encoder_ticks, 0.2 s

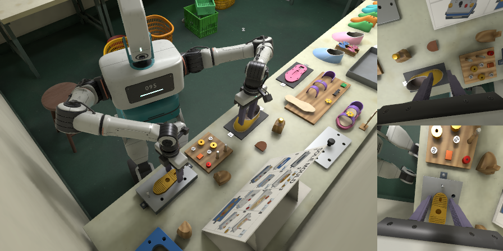R joints 120 13 -116 90 -60 74 -45, 455 -34 45, 0 0 -100, 94 35 0, 57. L joints 115 69 -91 112 108 -107 -121, 380 330 119, 0 0 -100, 23 -97 0, 44. Torso joints 205. Base. Camera 944 -150 954, -59 23 -77, 40 92 -4
3413,2195,733,3068,1370,2894,1539,57,3362,2832,1008,3328,3271,833,677,44,205,0,0,2048

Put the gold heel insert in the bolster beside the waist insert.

3416,2195,735,3068,1373,2897,1539,57,3361,2827,1009,3331,3274,834,685,26,205,0,0,2048
